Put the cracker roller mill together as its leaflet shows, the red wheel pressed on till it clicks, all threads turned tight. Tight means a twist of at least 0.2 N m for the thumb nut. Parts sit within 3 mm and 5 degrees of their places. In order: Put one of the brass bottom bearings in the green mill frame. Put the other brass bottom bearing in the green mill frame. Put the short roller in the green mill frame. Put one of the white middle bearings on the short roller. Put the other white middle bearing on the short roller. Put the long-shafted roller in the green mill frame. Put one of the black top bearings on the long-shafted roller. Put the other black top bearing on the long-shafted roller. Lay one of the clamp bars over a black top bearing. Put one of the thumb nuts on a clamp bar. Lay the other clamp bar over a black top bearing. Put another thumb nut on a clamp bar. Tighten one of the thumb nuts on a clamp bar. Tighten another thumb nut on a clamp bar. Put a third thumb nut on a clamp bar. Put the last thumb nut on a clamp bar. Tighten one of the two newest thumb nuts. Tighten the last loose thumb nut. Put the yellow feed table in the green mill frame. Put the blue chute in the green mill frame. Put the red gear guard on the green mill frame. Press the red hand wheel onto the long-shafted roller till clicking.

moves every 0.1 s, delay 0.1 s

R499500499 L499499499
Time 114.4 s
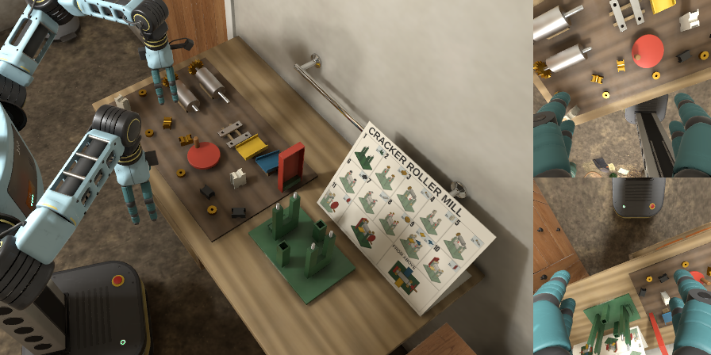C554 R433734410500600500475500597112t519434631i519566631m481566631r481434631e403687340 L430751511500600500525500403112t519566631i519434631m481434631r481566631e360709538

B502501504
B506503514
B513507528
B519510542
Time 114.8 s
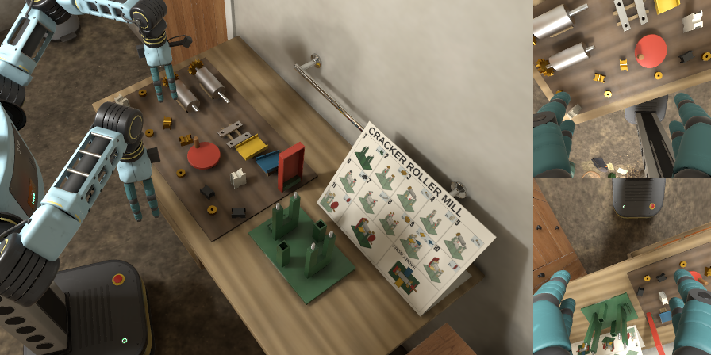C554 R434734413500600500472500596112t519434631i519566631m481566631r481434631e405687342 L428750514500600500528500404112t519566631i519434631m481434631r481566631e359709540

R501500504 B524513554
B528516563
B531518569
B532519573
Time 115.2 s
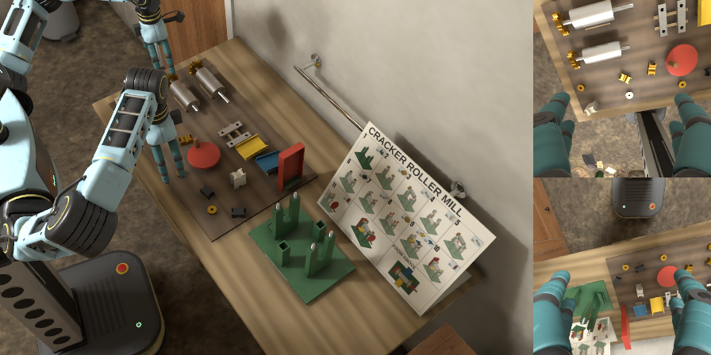C554 R443735441500600500456500590112t519434631i519566631m481566631r481434631e424687363 L421751538500600500544500410112t519566631i519434631m481434631r481566631e348709550

B532519574
B531519571
B529517566
B526515558
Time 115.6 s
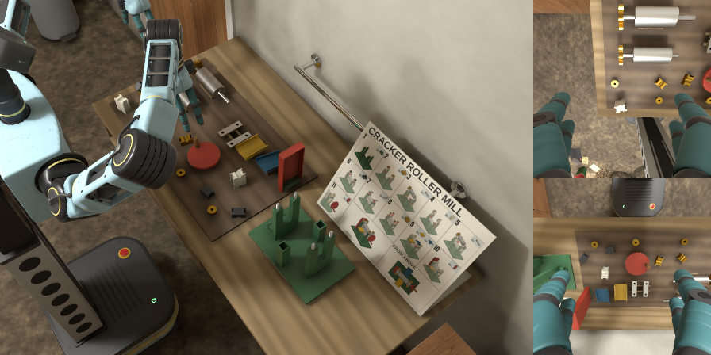C554 R446734477500600500438500578112t519434631i519566631m481566631r481434631e445687396 L403751567500600500562500422112t519566631i519434631m481434631r481566631e329709563

B521512547
L499499497 B515508535
B509504521
hold
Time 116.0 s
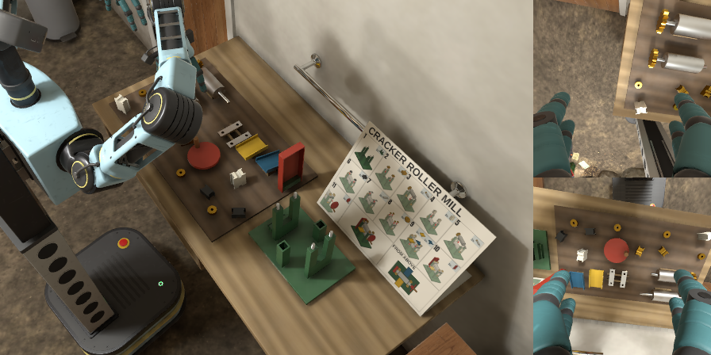C554 R444734499500600499428500570112t519434631i519566631m481566631r481434631e455687421 L389751582500600500572500430112t519566631i519434631m481434631r481566631e316709569

hold
hold
hold
hold
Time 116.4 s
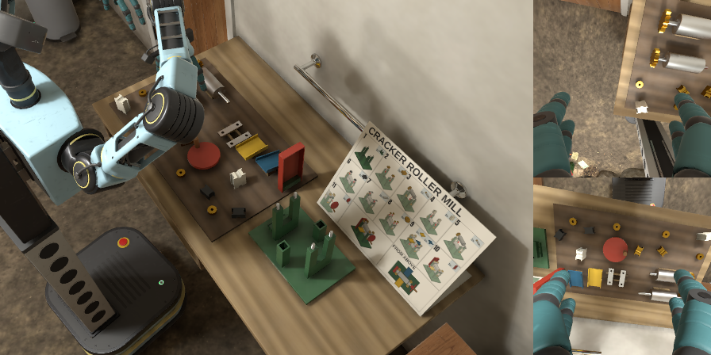C554 R444734498500600500428500569112t519434631i519566631m481566631r481434631e456687423 L389751582500600500572500431112t519566631i519434631m481434631r481566631e315709569

hold
hold
hold
R498507499500492500500t500508500i500492500m500492500r500508500
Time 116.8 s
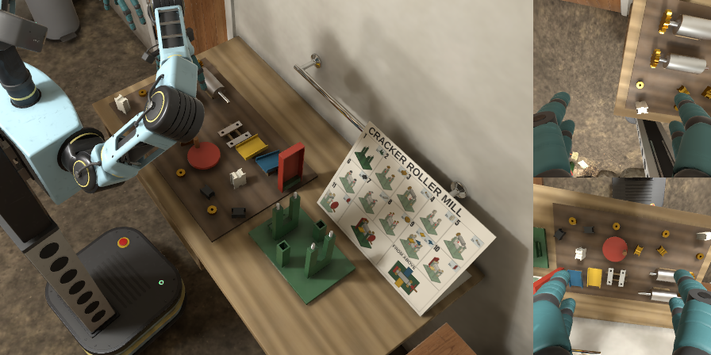C554 R444734499500600500428500569112t519434631i519566631m481566631r481434631e456687423 L389751582500600500572500431112t519566631i519434631m481434631r481566631e315709569

R496516501500482500500t500512500i500488500m500488500r500512500
R494528504500469500500t500511500i500489500m500489500r500511500
R491537505500459500500t500511499i500490499m500490499r500510499
R489545505500451500500t500511500i500489500m500489500r500511500
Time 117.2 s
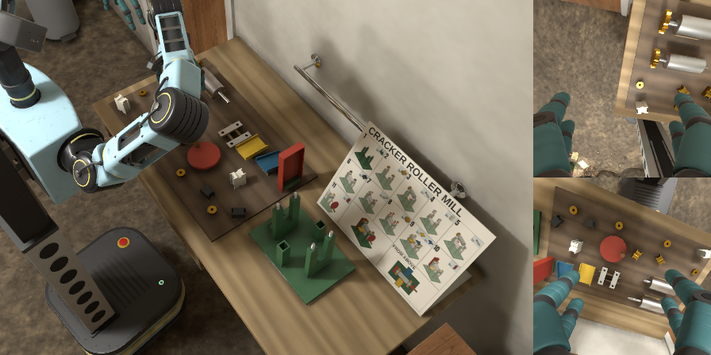C554 R443741500500600499412500548092t519446631i519554632m481554632r481446632e458689424 L389751582500600500572500431112t519566631i519434631m481434631r481566631e315709569

R488549506501445500500t500511500i500489500m500489500r500511500e515520514
R488551506501442501500t500512500i500488500m500488500r500512500e515521516
R488552506501441501500t500512500i500489500m500489500r500511500e514522518
R488553506501442500500t500512500i500489500m500489500r500511500e513523520
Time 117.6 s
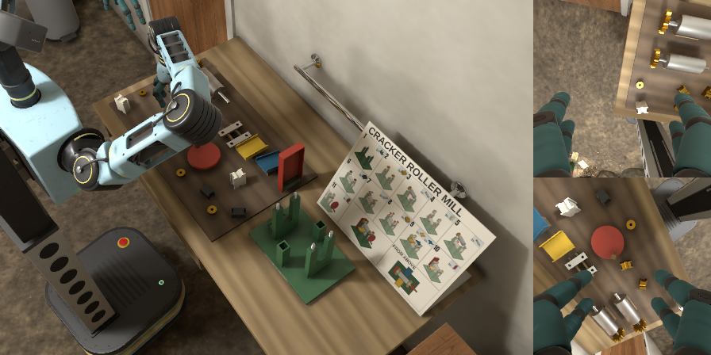C554 R439759502500600499402500481064t519461631i519542631m481542631r481458631e463696429 L389751582500600500572500431112t519566631i519434631m481434631r481566631e315709569

R487553506501442500500t500512500i500488500m500488500r500512500e511524522
R487553507501441500500t500510500i500488500m500488500r500512500e510525522
R487553507501441500500t500505500i500490500m500490500r500511500e508526524
R488553506501441500500t500503500i500494500m500494500r500506500
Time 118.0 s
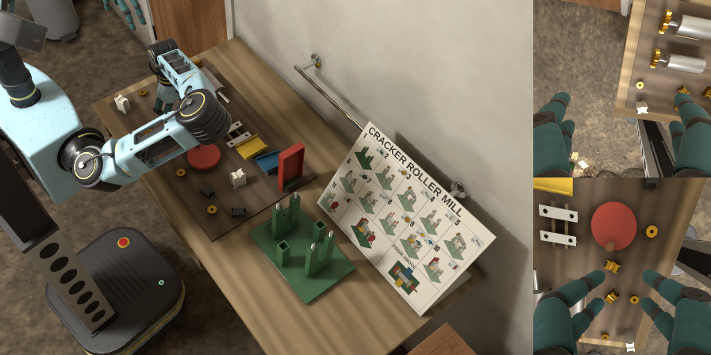C554 R435779505500600499440499420037t519475631i519528632m481528632r481472632e467704437 L389751582500600500572500431112t519566631i519434631m481434631r481566631e315709569

R488552506501442500500t500504499i500495499m500495499r500505499
R489549506501446500500t500511497i500486496m500486496r500514496
R490545505501451500500t500501500i500499500m500499500r500501500
R492537504501461500500t500497501
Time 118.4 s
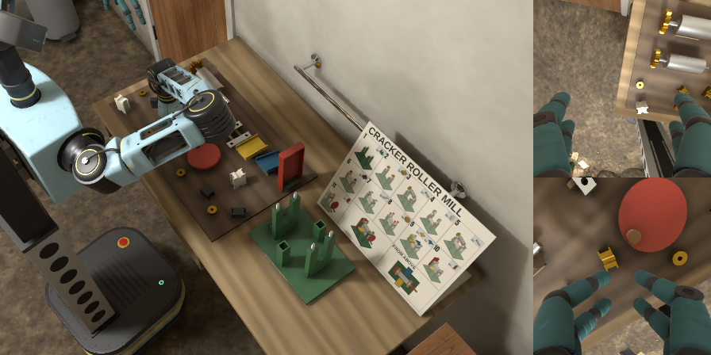C554 R430798507500600499507499400020t519482630i519518630m481518630r481482630e469714446 L389751582500600500572500431112t519566631i519434631m481434631r481566631e315709569

R494527502501472500500e498512513
R497515501501484500500
hold
R500501499
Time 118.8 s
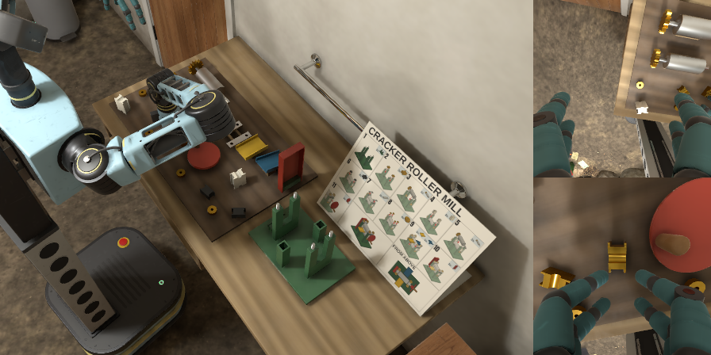C554 R428807508500600500539500408029t519477631i519523631m481523631r481478631e468719452 L389751582500600500572500431112t519566631i519434631m481434631r481566631e315709569

hold
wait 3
R500499498
hold
hold
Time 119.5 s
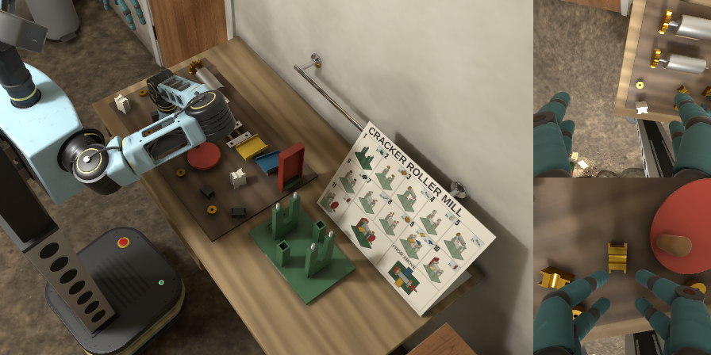C554 R428807508500600500540500408029t519477631i519523631m481523631r481477631e468720452 L389751582500600500572500431112t519566631i519434631m481434631r481566631e315709569

hold
R498508502500502500500
R497516504500504499500
R497520504
R499518502
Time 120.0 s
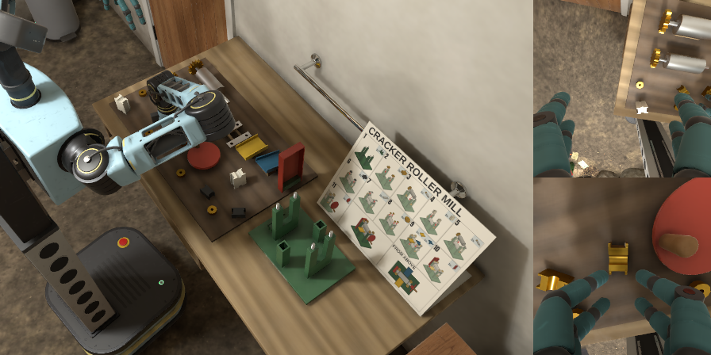C554 R428809509500600500538500407029t519477631i519523631m481523631r481477631e468721453 L389751582500600500572500431112t519566631i519434631m481434631r481566631e315709569

R499511500
R500505498
hold
hold
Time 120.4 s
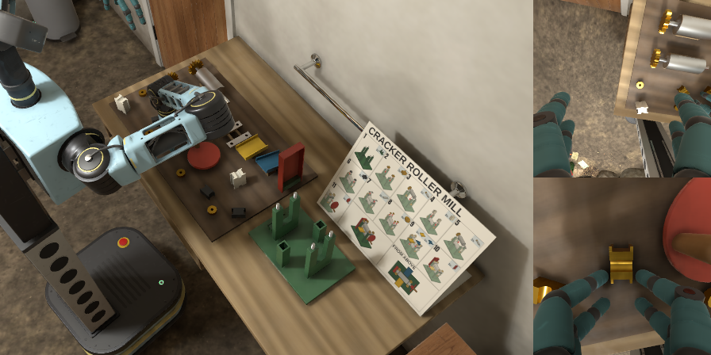C554 R428814510501600500536499407029t519477631i519523631m481523631r481477631e467723455 L389751582500600500572500431112t519566631i519434631m481434631r481566631e315709569

hold
Rt500505500i500495500m500495500r500505500
hold
Rt500505500i500494500m500494500r500505500
Rt500508497i500488496m500488496r500512496
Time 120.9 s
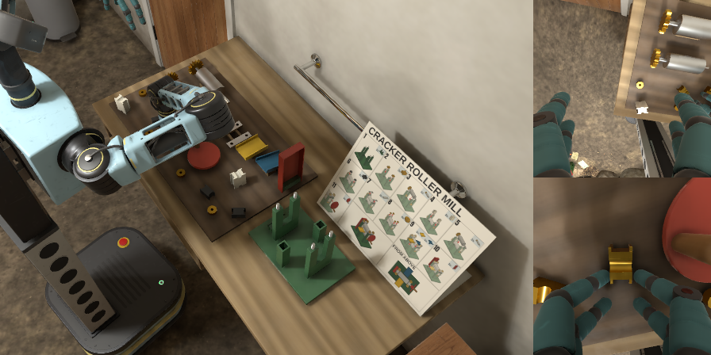C554 R428814510501600500536500407023t519481631i519520631m481520631r481480631e467723455 L389751582500600500572500431112t519566631i519434631m481434631r481566631e315709569

Rt500516493i500475489m500476489r500524489
Rt500520491i500470484m500473485r500528485
R499499500t500516493i500474487m500484491r500516491
R495499505t500514495i500477490m500490496r500510496
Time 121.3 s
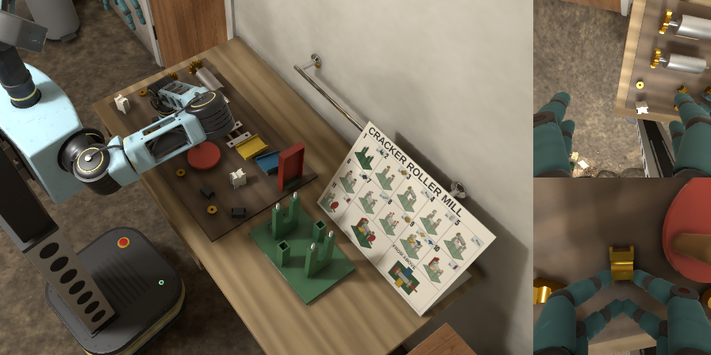C554 R428814510501600500536500407017t519484630i519517631m481506626r481495626e467723455 L389751582500600500572500431112t519566631i519434631m481434631r481566631e315709569

R491499510t500512496i500479491m500493497r500507497
R492499509t500511497i500481493m500494498r500506498
Rt500510497i500484494m500496498r500504498
Rt500508497i500486495m500498499r500502499
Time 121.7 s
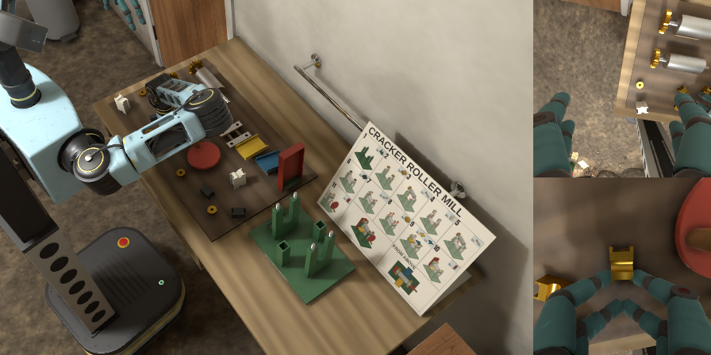C554 R426814512501600500536499407018t519483631i519517631m481506627r481494627e466724458 L389751582500600500572500431112t519566631i519434631m481434631r481566631e315709569

R500500499t500506498i500489496m500501500r500499500
Rt500505499i500492498m500503502r500497502
Rt500503499i500494498m500503501r500497501
Rt500501500i500498500m500499500r500501500
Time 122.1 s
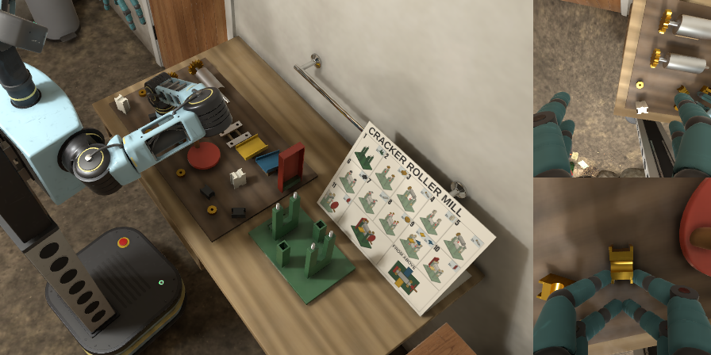C554 R425814513501600500536500407019t519483631i519518631m481508628r481492628e466724459 L389751582500600500572500431112t519566631i519434631m481434631r481566631e315709569

Rt500499500i500501500m500499499r500501499
Rt500497499i500503499m500501499r500499499
Rt500495500i500505500m500504500r500496500
Rt500493500i500507500m500512502r500488502
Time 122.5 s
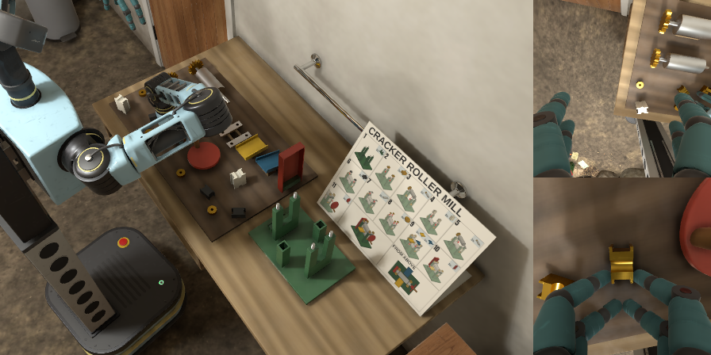C554 R425814513501600500536500407024t519480631i519520631m481509628r481492628e466724459 L389751582500600500572500431112t519566631i519434631m481434631r481566631e315709569

Rt500496500i500504500m500513503r500487503
Rm500511502r500489502
Rm500507502r500493502
Rm500504501r500496501
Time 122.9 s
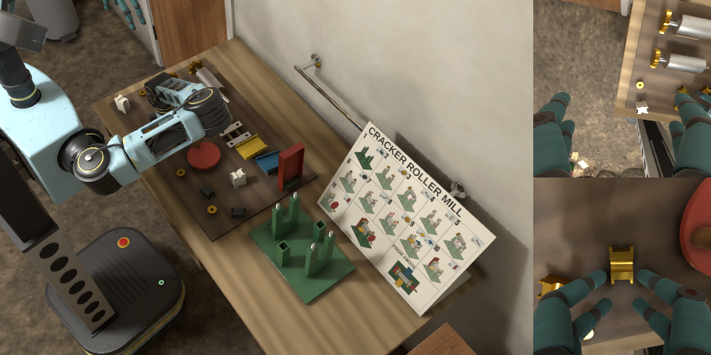C554 R425814513501600500536500407033t519475631i519525631m481521630r481479630e466724459 L389751582500600500572500431112t519566631i519434631m481434631r481566631e315709569

R500497499
R501487499r500498500
R503475500m500501500
R508466502
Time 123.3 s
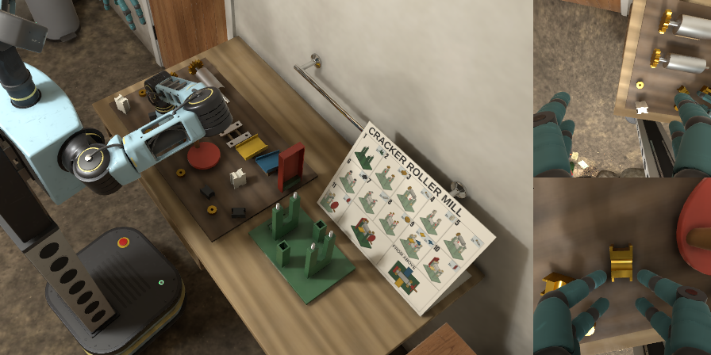C554 R426812513501600500536500407033t519475631i519525631m481524631r481476631e466723458 L389751582500600500572500431112t519566631i519434631m481434631r481566631e315709569

R512465503
R515476504
R515493505
R513510504
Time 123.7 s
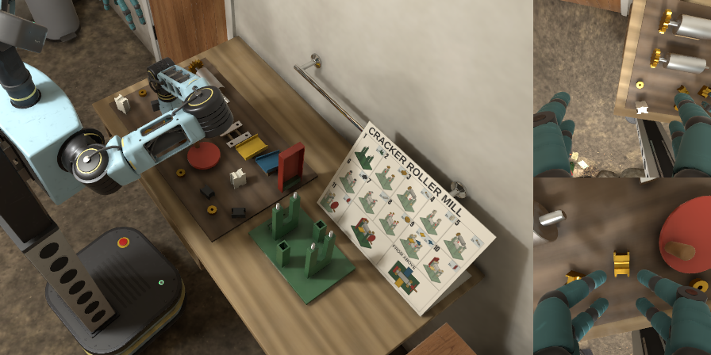C554 R430801515501600500536500407033t519475631i519525631m481524631r481475631e467719454 L389751582500600500572500431112t519566631i519434631m481434631r481566631e315709569

R508520502
R504516500
R501508499
hold
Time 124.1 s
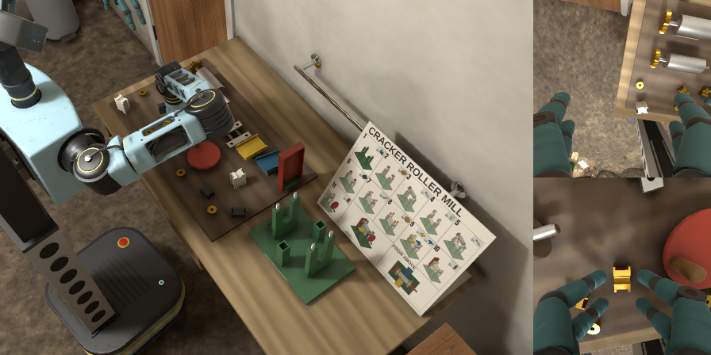C554 R433807516500600500536499407033t519475631i519525631m481524631r481475631e467722455 L389751582500600500572500431112t519566631i519434631m481434631r481566631e315709569

hold
hold
R500509499500499501500
R500518499e500507504
R500521498
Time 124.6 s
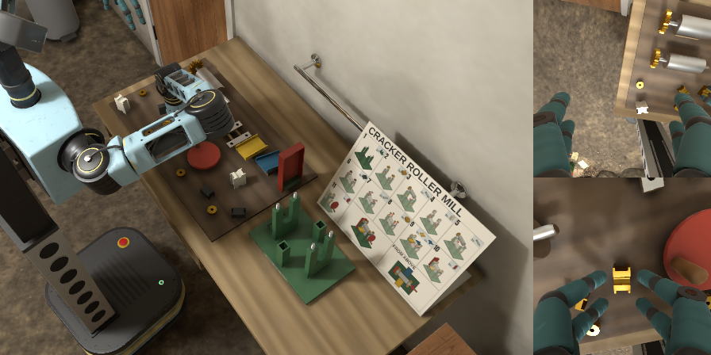C554 R433808516500600500537500407033t519475631i519525631m481524631r481475631e467722455 L389751582500600500572500431112t519566631i519434631m481434631r481566631e315709569

R499517499501499500500
R499510498
hold
hold
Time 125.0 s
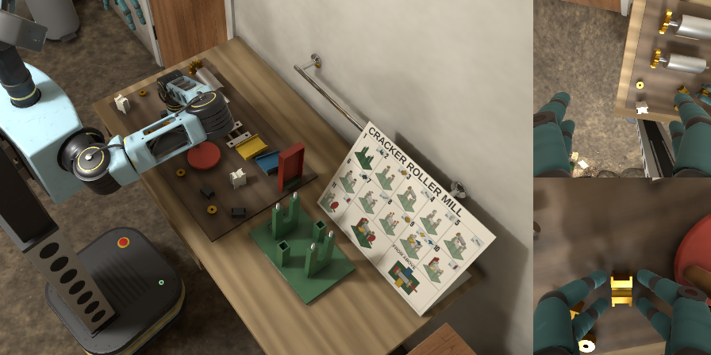C554 R433814516500600500538500407033t519475631i519525631m481524631r481475631e467725456 L389751582500600500572500431112t519566631i519434631m481434631r481566631e315709569

hold
Rt500504500i500495500m500495500r500505500 Lt500488500i500512500m500512500r500488500
hold
Rt500504500i500495500m500495500 Lt500489500i500511500m500511500r500489500
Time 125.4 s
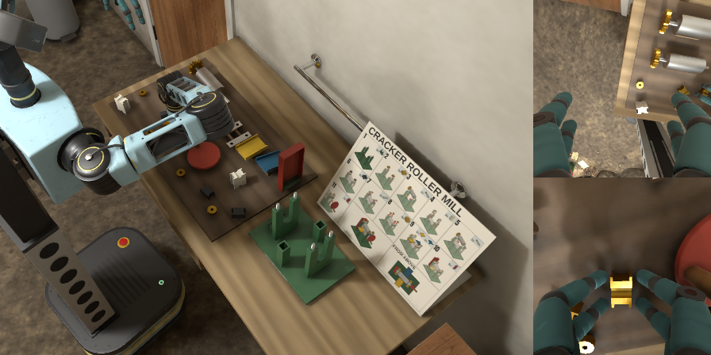C554 R433815516500600500538500407029t519477631i519523631m481522631r481477631e467725456 L389751582500600500572500431103t519559632i519440632m481440632r481560632e315709569

Rt500504500i500495500m500495500r500505500 Lt500489499i500510499m500510499r500489499
Rt500504500i500496500 Lt500489500i500511500m500511500r500489500
Rt500499500i500499500m500499500r500501500 Lt500489500i500511500m500511500r500489500
Rt500511496i500482493m500482493r500518493 Lt500488500i500512500m500512500r500488500
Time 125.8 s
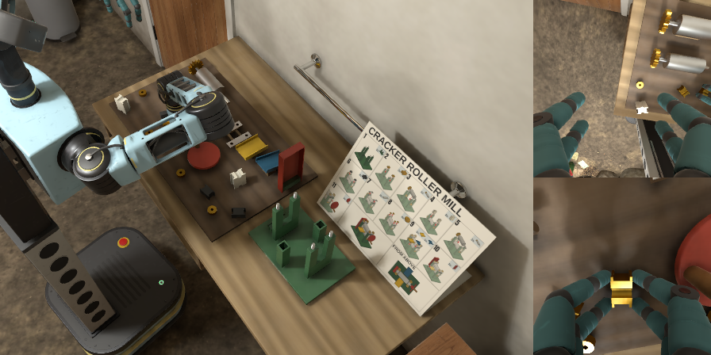C554 R433814516500600500538500407021t519481631i519518631m481518631r481481631e467725456 L389751582500600500572500431076t519545631i519453631m481453631r481547631e315709569

Rt500522489i500466481m500466481r500534481 Lt500488500i500511500m500511500r500489500
Rt500528485i500460472m500460472r500541472 Lt500488500i500511500m500511500r500489500
Rt500526487i500462474m500461474r500539474 Lt500489500i500512500m500512500r500488500
Rt500525487i500461473m500461473r500539474 Lt500495500i500511500m500511500r500489500
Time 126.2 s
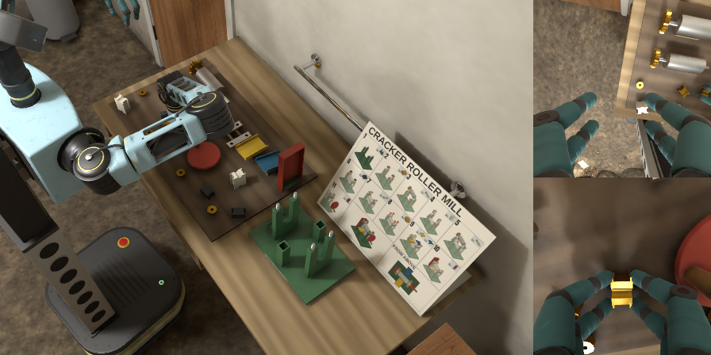C554 R433815516500600500538500407016t519483629i519516630m481516630r481483630e467725456 L389751582500600500572500431049t519531631i519466631m481466631r481534631e315709569

Rt500526486i500460471m500460471r500540472 Lt500496500i500505500m500505500r500495500
Lt500499500
Lt500491498i500511497m500511497r500489497
Lt500499499i500502499m500502499r500498499
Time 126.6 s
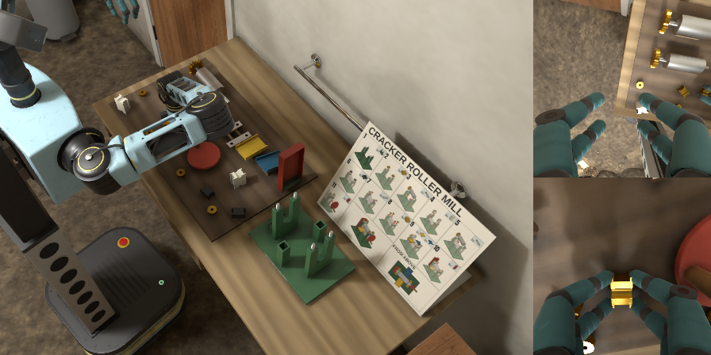C554 R433815516500600500538500407016t519483629i519516630m481516630r481483630e467725456 L389751582500600500572500431037t519526631i519473631m481473631r481527631e315709569

Lt500493498i500512497m500512497r500489497
Lt500503501i500498501m500498501r500503501
Li500497501m500497501r500503501
L503498493500498500500
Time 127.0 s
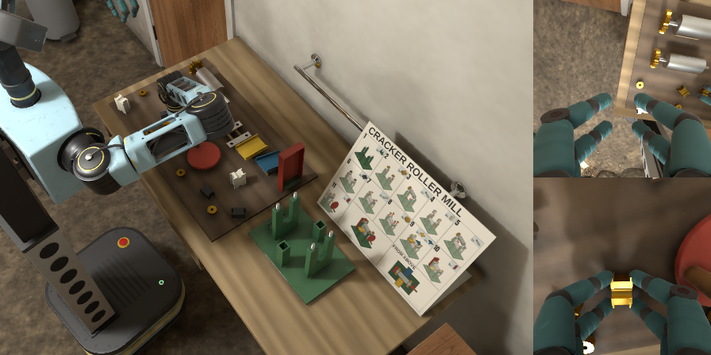C554 R433815516500600500538500407016t519483629i519516630m481516630r481483630e467725456 L389751582500600500572500431026t519522630i519480630m481480630r481521630e315709569

L508495483500493500500
R500494499 L516493467500487500500
R500484499 L524493451500481500500
R502470498500501500500 L529499441500477500500
